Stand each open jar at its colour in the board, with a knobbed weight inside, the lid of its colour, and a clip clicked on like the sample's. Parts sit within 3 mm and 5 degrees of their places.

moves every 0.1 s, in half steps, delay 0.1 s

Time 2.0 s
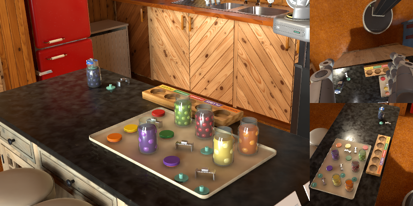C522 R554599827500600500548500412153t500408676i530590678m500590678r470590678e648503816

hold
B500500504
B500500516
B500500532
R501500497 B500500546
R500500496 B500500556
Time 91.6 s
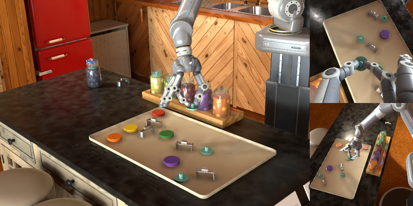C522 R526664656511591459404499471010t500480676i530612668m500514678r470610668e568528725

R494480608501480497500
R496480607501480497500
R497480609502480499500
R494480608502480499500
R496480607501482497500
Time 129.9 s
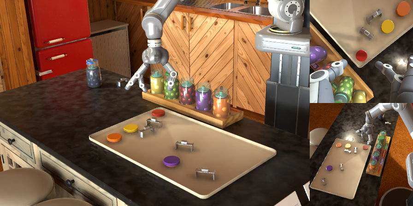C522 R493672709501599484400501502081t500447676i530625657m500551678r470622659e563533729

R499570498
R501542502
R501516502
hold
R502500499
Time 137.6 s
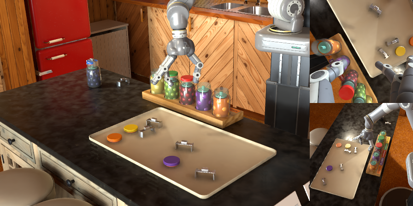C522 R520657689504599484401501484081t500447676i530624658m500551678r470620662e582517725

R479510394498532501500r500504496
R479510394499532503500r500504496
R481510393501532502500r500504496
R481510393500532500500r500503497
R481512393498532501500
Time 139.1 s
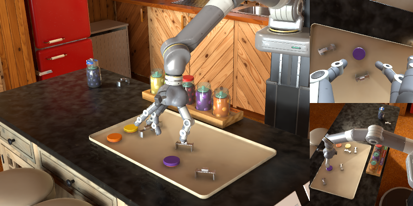C522 R504676606490599487421500561081t500447676i530625657m500551678r470618662e580561670

R494550485
R495536496
R498518501
hold
hold
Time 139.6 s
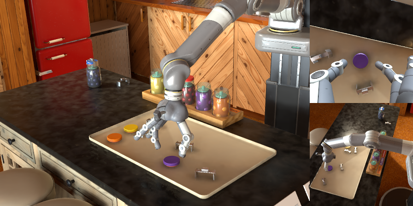C522 R503686602490599487421500561081t500447676i530625657m500551678r470619662e578573668

hold
hold
R500510500t500505500m500495500
R500524500
R502540499t500505500m500495500
R503546501t500505500m500495500
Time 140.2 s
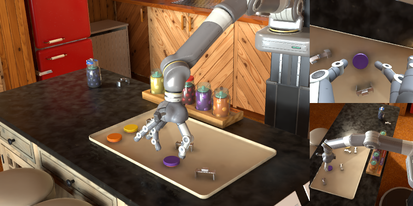C522 R503688602490599487421500561076t500449676i530625657m500548678r470619662e578574667

R501540502498500501500t500505500m500495500
R500526500t500505500m500495500
R500512500t500505500m500495500
Rt500505500m500495500
Rt500505500
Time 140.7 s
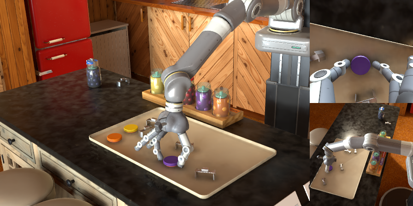C522 R504697602489598486421500561064t500455676i530625657m500542678r470619662e577579667

Rt500505500m500495500
Rt500505500
Rt500505500m500496500
Rt500501500m500499500
Rt500505499i500497503m500491499r500504496
Rt500510498i500493506m500483497r500501500
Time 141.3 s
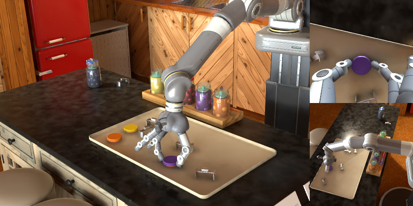C522 R504697602489598486421500561055t500460676i530625657m500538678r470619662e577579667

Rt500514497m500478495r500496503
R501500502i500492506m500480495r500494505
R501488502t500515497i500492506m500479495r500492506
R499470503i500492506r500492505
R503448512i500492505r500494504
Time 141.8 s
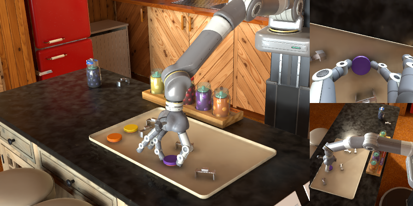C522 R504695602489598486421500561052t500461676i530614665m500536678r470612667e577578667

R510436524500498500500i500492505r500494503
R516434539500494500500i500492505r500493504
R522440557502488499500i500492505
R526446575502480499500i500492504r500493504e502406550
R531452584502472499500
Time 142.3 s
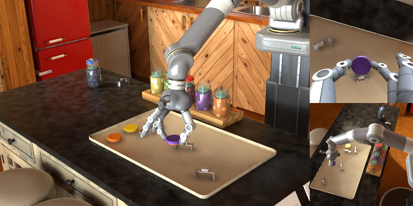C522 R508679613490598485417500555052t500461676i530602673m500536678r470602673e580559672

R534458592501466497500
R535466593501464497500i500496502r500498501
R535472593502464499500
R535474593502462499500
R534476596502462499500
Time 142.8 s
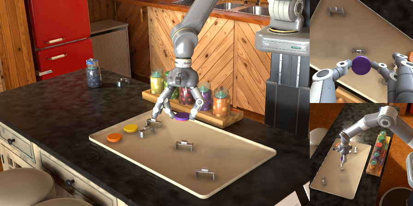C522 R517669638495598483403499526052t500461676i530595676m500536678r470598675e580536690

R535478598501462497500
R534478596501464497500
R534478596501464497500
R536478595502462499500
R536478595502462499500
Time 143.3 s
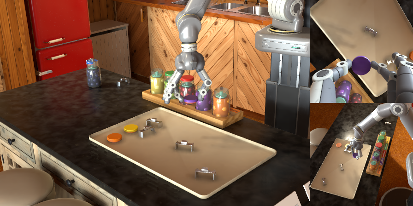C522 R527662665501598482401499490052t500461676i530595677m500536678r470598675e581522711

R536478595501464497500
R534478596501464497500
R534478596501466497500
R535480598502472499500
R535486593502480499500
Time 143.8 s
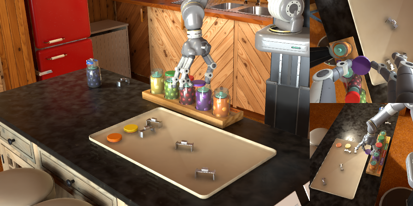C522 R537656691507598483410499457052t500461676i530595677m500536678r470598675e588513729

R531496584502488499500
R519510556
R508520525
R501516506502500496500
hold
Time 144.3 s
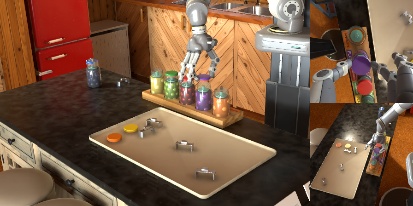C522 R543658707508598484413500450052t500461676i530595677m500536678r470598675e593509736

hold
R501500502
hold
hold
hold
R502506499
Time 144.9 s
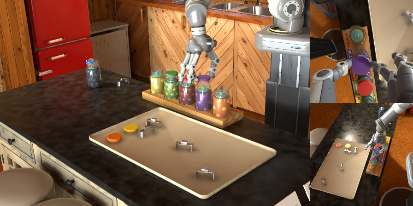C522 R543658707509598485413501450052t500461676i530595677m500536678r470598675e591510736

R502514499
R500518500
R500518500
R500516500
R500514500
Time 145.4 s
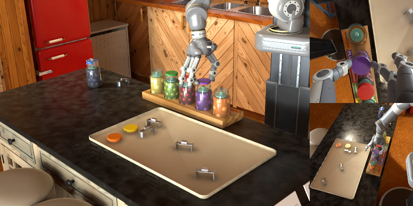C522 R544662707510598485413501450052t500461676i530595677m500536678r470598675e589511736

R500508500
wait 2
Rt500511498m500484496r500499500
Rt500504499m500494499
Rt500499500m500501500r500501500
R500498500t500498500m500502500r500501500
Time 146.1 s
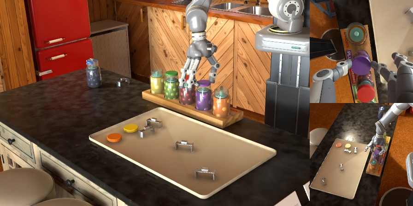C522 R544664707509598485413501450052t500461676i530595677m500536678r470597676e587512735

R500484500t500497500m500503500
R496468498t500496500m500504500
R481460488t500488500i500515492m500512500r500513492
R458460476500504500500t500488500i500522487m500512500r500515491
R431472462498512501500i500522486r500516490
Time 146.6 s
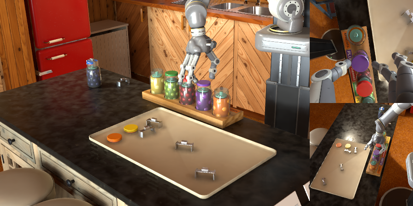C522 R542658706509598485413500450063t500456676i530597676m500542678r470600675e591510735

R416488452497518499500i500515489r500514490
R410498451496526498500i500510492r500511491
R409500449495534499500i500507494r500509492
R412500450495536499500i500505496
R416502452494536501500
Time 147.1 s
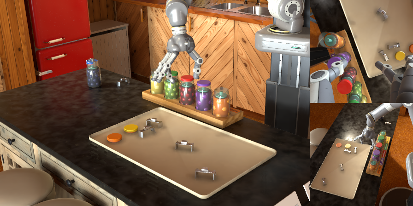C522 R520654693507598481405501469081t500447676i530622659m500551678r470621660e581517730

R415502451494538501500
R413502452494538501500r500501499
R413502452494536501500
R414504453493536504500
R416506452493536504500
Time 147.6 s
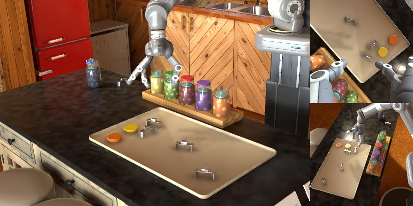C522 R496655680500597475400501504081t500447676i530625657m500551678r470624657e570527722

R416508452495538503500
R415514451495538503500
R416520452493536504500
R420528455494536506500
R423534457494534506500
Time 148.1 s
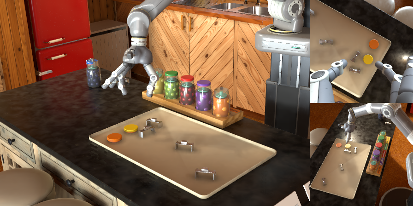C522 R472658666490596472408501538081t500447676i530625657m500551678r470624657e560542712

R431542458496528505500
R437550465496522505500
R451556473496516505500
R462558483499510505500
R471562487
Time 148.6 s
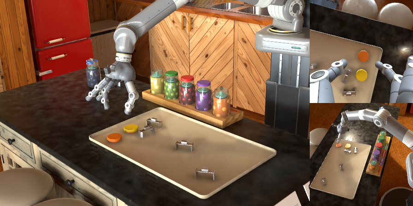C522 R454670656481594473419501559081t500447676i530625657m500551678r470625657e552564703

R480566491499502503500
R489558497
R497540502
R499518503
hold
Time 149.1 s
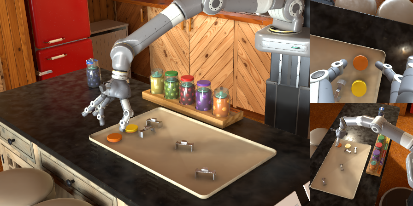C522 R449685654479594473421500561081t500447676i530625657m500551678r470625657e549579701

hold
hold
hold
R502510499t500505500m500495500
R501524497
R499538498t500505500m500495500
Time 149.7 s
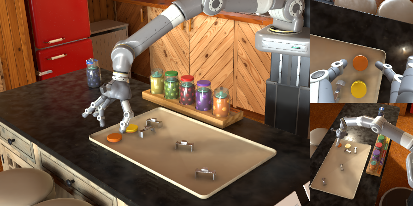C522 R449686654479594473421500561081t500447676i530625657m500551678r470625657e548579702

R500546500t500505500m500495500
R500540500t500505500m500495500
R500528500t500505500m500495500
R500512500t500505500m500495500
Rt500505500m500495500
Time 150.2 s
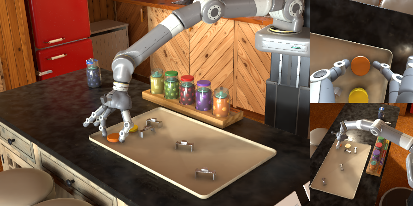C522 R449696653479594473421500561066t500454676i530625657m500543678r470625657e547587702

Rt500505500m500495500
Rt500505500m500495500
Rt500505500m500495500
Rt500505500m500495500
Rt500503499i500499501m500495499r500499501
